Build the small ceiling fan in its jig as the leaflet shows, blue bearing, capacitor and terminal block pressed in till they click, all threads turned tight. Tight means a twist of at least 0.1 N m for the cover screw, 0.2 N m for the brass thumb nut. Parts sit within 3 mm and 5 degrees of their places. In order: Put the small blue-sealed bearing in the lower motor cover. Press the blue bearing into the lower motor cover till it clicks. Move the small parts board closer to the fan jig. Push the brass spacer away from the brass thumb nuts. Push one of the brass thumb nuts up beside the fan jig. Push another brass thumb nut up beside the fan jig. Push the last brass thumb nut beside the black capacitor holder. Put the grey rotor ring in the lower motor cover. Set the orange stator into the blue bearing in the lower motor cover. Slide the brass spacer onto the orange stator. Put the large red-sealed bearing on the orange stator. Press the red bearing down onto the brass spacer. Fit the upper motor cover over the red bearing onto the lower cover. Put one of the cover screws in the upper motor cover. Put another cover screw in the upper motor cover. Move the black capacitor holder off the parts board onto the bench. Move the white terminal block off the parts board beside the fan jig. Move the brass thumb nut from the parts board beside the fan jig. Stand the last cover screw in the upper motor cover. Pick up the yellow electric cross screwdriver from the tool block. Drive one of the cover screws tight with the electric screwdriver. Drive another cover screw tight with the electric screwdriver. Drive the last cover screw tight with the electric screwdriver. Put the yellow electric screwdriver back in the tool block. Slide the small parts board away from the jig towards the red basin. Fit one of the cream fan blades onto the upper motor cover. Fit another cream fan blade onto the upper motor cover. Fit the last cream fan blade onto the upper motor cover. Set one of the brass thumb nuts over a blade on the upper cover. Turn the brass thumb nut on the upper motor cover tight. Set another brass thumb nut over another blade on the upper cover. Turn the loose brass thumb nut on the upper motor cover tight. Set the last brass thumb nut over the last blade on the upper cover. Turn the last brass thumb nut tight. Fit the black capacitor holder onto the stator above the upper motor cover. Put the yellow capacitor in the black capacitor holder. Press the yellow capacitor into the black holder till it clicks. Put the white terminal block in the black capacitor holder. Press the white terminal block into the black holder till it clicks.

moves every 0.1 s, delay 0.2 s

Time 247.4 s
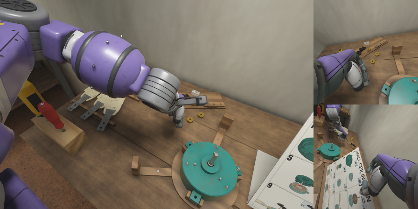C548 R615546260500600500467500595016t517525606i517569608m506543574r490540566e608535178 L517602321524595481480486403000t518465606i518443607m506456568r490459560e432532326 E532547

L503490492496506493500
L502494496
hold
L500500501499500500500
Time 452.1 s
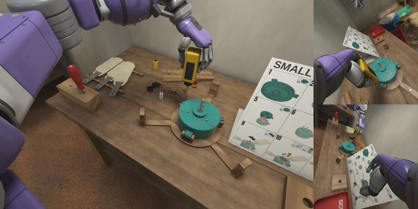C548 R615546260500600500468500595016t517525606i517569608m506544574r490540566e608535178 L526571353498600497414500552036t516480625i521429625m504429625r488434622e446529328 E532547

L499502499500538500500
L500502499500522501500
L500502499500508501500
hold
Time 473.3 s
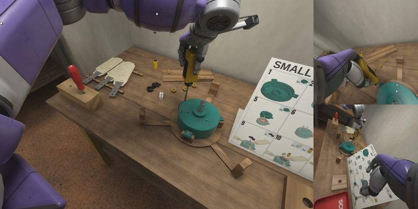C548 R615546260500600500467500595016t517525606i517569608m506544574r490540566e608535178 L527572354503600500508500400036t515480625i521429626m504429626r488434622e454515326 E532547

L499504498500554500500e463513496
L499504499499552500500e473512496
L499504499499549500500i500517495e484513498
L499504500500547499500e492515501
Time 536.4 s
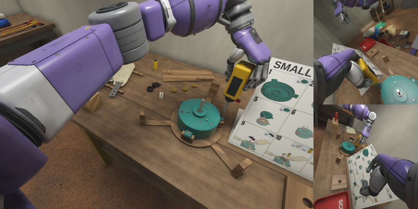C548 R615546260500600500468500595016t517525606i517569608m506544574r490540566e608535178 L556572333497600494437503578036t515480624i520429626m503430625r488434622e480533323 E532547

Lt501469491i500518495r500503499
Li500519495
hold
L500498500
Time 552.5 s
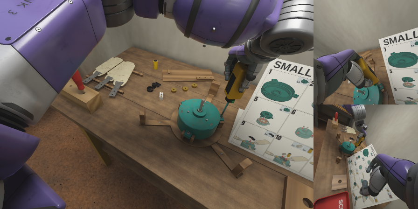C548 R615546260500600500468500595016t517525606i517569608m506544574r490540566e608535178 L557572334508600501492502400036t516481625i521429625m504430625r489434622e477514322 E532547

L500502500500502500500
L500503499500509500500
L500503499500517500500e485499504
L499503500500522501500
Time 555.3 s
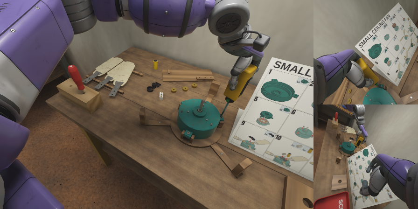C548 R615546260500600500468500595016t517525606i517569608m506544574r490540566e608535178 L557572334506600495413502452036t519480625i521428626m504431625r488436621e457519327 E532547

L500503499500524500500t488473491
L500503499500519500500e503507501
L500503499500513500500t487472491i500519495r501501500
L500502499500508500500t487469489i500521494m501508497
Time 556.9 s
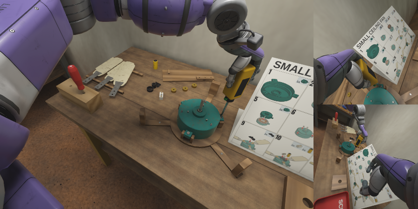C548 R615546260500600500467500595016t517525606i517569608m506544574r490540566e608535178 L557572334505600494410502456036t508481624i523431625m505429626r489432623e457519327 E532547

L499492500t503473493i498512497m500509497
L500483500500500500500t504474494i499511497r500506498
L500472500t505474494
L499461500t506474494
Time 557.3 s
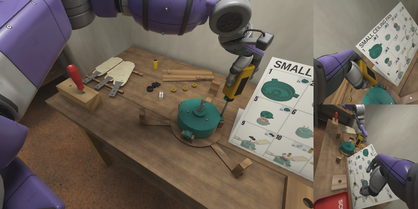C548 R615545260500600500468500595016t517525606i517569608m506544574r490540566e608535178 L556570333506600495414502449036t505481624i521432625m505429626r489431623e457517326 E532547

L496452501t507474494i499511497e497477494
L484452504500498500500
L469459508500497500500t507471493i499513497r500504499
L456472511499496500500t506469492i499514496m500509497
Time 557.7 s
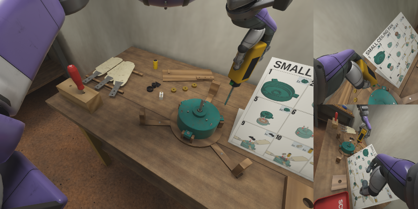C548 R615546260500600500467500595016t517525606i517569608m506544574r490540566e608535178 L555554334506600495414502449036t509482624i522431625m505429625r488432622e456511325 E532547

L448482513500496500500t506468491i499515495r500504499
L446490514500496501500t505470491e453503493
L446490514500496501500t505470492i499516496e453504490
L447490514500495501500e456505488
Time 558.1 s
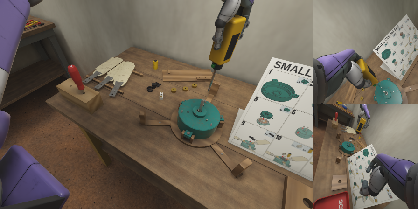C548 R615546260500600500467500595016t517525606i517569608m506544574r490540566e608535178 L537544339506600495417503444036t512481624i522430625m505429625r488433622e442508324 E532547

L445491514500495500500t504468491i499518495m500510497
L445490514499495500500t504469491i499517495
L445490514499496501500t504471492m500509497
L447490514500496501500t504472493i499516496
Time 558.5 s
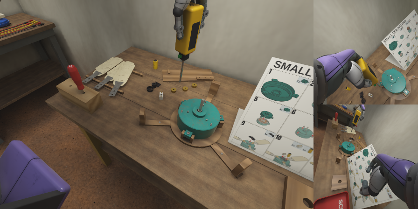C548 R615545260500600500467500595016t517525606i517569608m506544574r490540566e608535178 L514540345507600496421503438036t514481625i522430626m505429625r488433622e423510319 E532547

L446490514500495501500t503473493i499515496
L447490513500495500500t503473493m500508498
L446490514500495500500t503474493
L446490514500496500500r500502500
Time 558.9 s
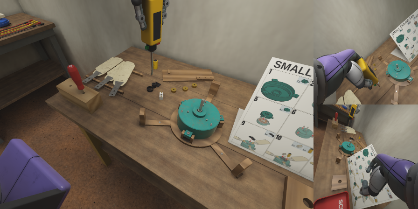C548 R615545260500600500467500595016t517525606i517569608m506544574r490540566e608535178 L492536352507600495425502433037t515481625i521430626m504430625r488434621e408516313 E532547

L447490514500496501500
L447490514500496501500
L447491514500495501500
L446491514500495500500
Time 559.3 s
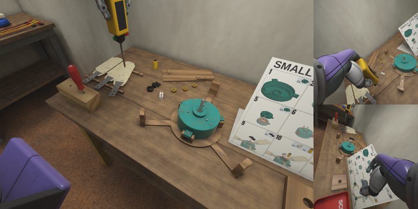C548 R615545260500600500467500595016t517525606i517569608m506544574r490540566e608535178 L470532358507600496430502429037t516481625i521429626m504430626r488434622e398522306 E532547

L446490514500495500500
L446490514500495501500
L447490514500496501500
L447490514500496500500
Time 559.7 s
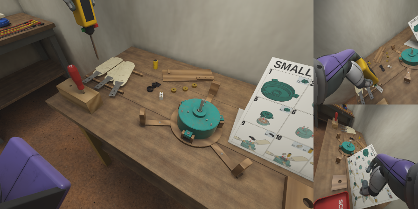C548 R615545260500600500467500595016t517525606i517569608m506544574r490540566e608535178 L447529364508600496435502424036t516481625i521429626m504430626r488434622e393526301 E532547

L447490513500495500500
L447491514500495501500
L447494514500495501500
L454507512500496501500
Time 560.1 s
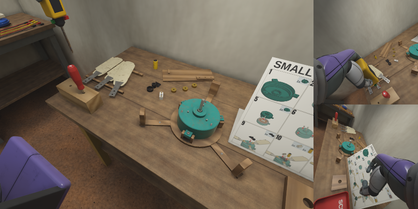C548 R615545260500600500467500595016t517525606i517569608m506544574r490540566e608535178 L425525370508600496440502420036t516481625i521429626m504430626r488434622e392526300 E532547

L464522510501497501500
L477535507t501474494r501503499
L491541503
L498546500
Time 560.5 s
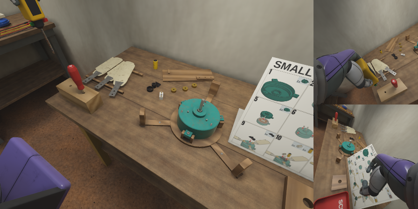C548 R615545260500600500467500595016t517525606i517569608m506544574r490540566e608535178 L407531375508600497444502417036t516481625i521429626m504430626r488434622e392525300 E532547

L500546500500499500500
L501545500
L501543499t501475494m500507498r500502500
L500535499i500514496
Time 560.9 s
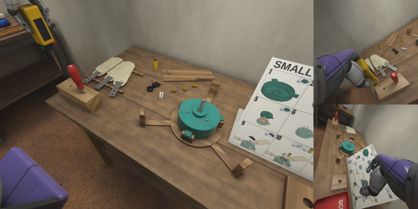C548 R615545260500600500467500595016t517525606i517569608m506544574r490540566e608535178 L405550376507600497445501416037t516481625i521430626m504430626r489434622e386532293 E532547

L500524500t501476494
L501512500r500503499
hold
Lt501473493i499515496
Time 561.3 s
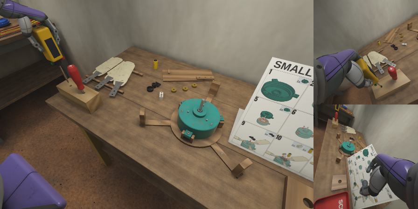C548 R615545260500600500467500595016t517525606i517569608m506544574r490540566e608535178 L406564376507600497445502416037t516481625i522430626m504430626r488434622e383535288 E532547

Lt501472493m500508497
Li499516496
Lt501473493
hold
hold
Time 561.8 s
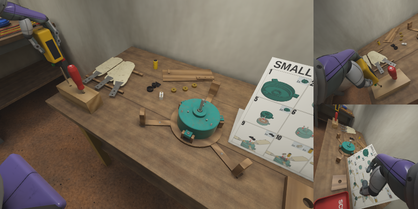C548 R615545260500600500467500595016t517525606i517569608m506544574r490540566e608535178 L406564376507600497445502416036t516481625i521430626m504430625r488435622e383535287 E532547

L501503500500501500500
L501506501
L501507501
L500506500
L500506500
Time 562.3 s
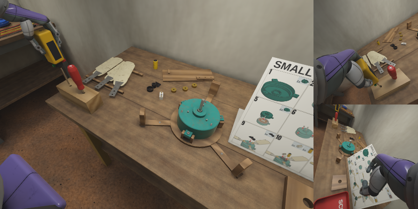C548 R615545260500600500467500595016t517525606i517569608m506544574r490540566e608535178 L406565376507600497444502417036t516481625i521430626m504430625r488435622e383535287 E532547

L500506500
hold
hold
hold
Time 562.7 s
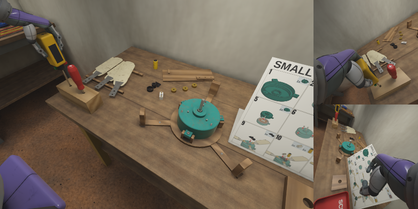C548 R615545260500600500467500595016t517525606i517569608m506544574r490540566e608535178 L406568376507600497444502417036t516481625i521430626m504430625r488435622e383535287 E532547

L500507499
Re500500501 L500515500e499505498
L500522500
L501523500
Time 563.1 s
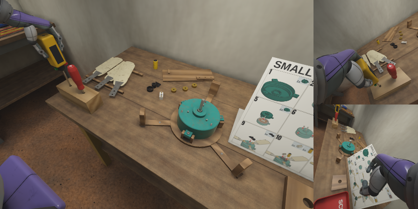C548 R615545260500600500468500595016t517525606i517569608m506544574r490540566e608535178 L406570376507600497444502417036t516481625i521430626m504430625r488435622e383535287 E532547

L500522499
L500516500
L500511500
L500508500
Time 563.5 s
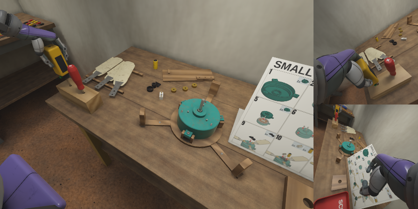C548 R615545260500600500467500595016t517525606i517569608m506544574r490540566e608535178 L406579376507600497444501417036t516481625i521430626m504430625r488435622e382537286 E532547

hold
hold
hold
L500500500t500486498i500508499m500504499r500501500
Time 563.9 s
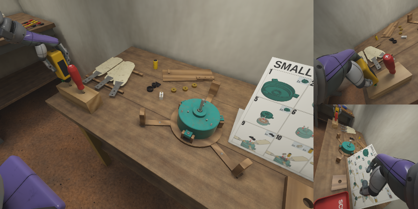C548 R615545260500600500467500595016t517525606i517569608m506544574r490540566e608535178 L406583376507600497444502417037t516481625i521429626m504430625r488435622e382537286 E532547

Lt500501500i500501500m500501500r500501500
Li500499500m500499500r500499500
Lt500501500i500498500m500498500r500498500
Lt500501500i500497500m500497500r500497500
Lt500502500i500497500m500497500r500497500
Lt500506500i500492500m500492500r500488500
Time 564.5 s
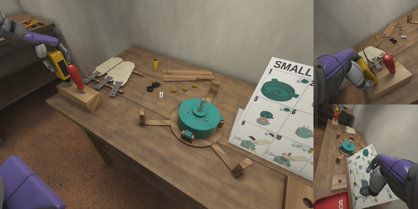C548 R615545260500600500467500595016t517525606i517569608m506544574r490540566e608535178 L406583376507600497444502417041t516484625i521427626m504428626r488433622e382537286 E532547

Lt499507499i500490499m500490499r500486500
Lt499505499r500487499
Lt500501500i500497500m500496500
hold
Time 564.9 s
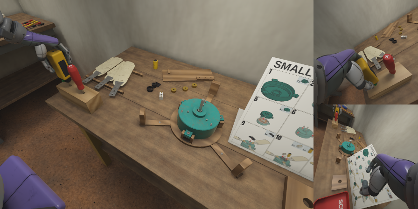C548 R615545260500600500468500595016t517525606i517569608m506544574r490540566e608535178 L406583376507600497444502417056t515490625i521418625m504419625r488420622e382537286 E532547

Lt500499500
L500495500
L500487500
L500478500
L500471500
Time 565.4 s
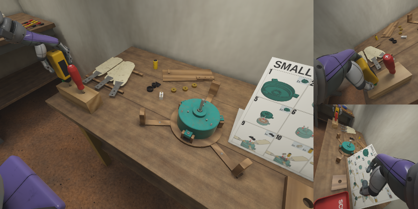C548 R615545260500600500467500595016t517525606i517569608m506544574r490540566e608535178 L406582376507600497444502417058t515490624i521417626m504417625r488416621e382537286 E532547

L500466500
L500465500
L500469500
L500475500
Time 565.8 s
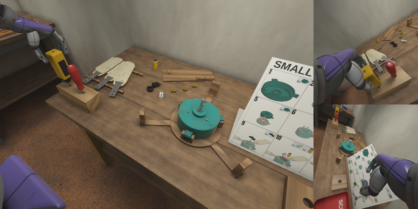C548 R615545260500600500467500595016t517525606i517569608m506544574r490540566e608535178 L406571376507600497444502417058t515490624i521417626m504417625r488416621e383536287 E532547

L500484500
L500493500
hold
hold
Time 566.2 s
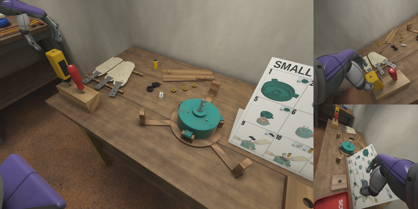C548 R615545260500600500467500595016t517525606i517569608m506544574r490540566e608535178 L406560376507600497444502417058t515490624i521417626m504417625r488416621e384534289 E532547

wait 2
B504500500
B514500500
B529500500
B544500500
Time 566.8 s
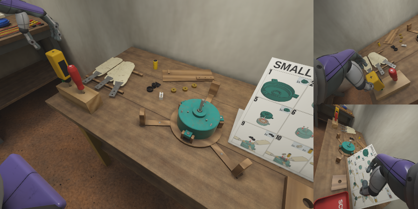C548 R615545260500600500468500595016t517525606i517569608m506544574r490540566e608535178 L406560376507600497444502417058t515490624i521417626m504417625r488416621e384534289 E532547

B555501501
B561501501
B561500501
B558500500
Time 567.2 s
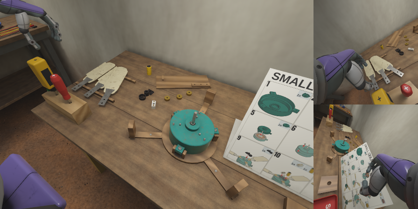C548 R615545260500600500468500595016t517525606i517569608m506544574r490540566e606535175 L406560376507600497444502417058t515490624i521417626m504417625r488416621e382534286 E532547

B550500500
B539500500
B523500500
hold
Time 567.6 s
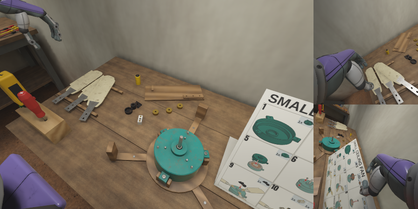C548 R615546260500600500467500595016t517525606i517569608m506544574r490540566e606535176 L406560376507600497444501417058t515490624i521417626m504417625r488416621e382534287 E532547

hold
hold
hold
hold
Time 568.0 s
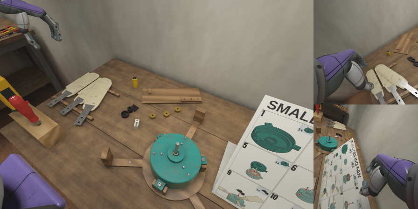C548 R615545260500600500467500595016t517525606i517569608m506544574r490540566e608535179 L406560376507600497444502417058t515490624i521417626m504417625r488416621e384534290 E532547

hold
hold
hold
Lt500501500i499498500m500502499
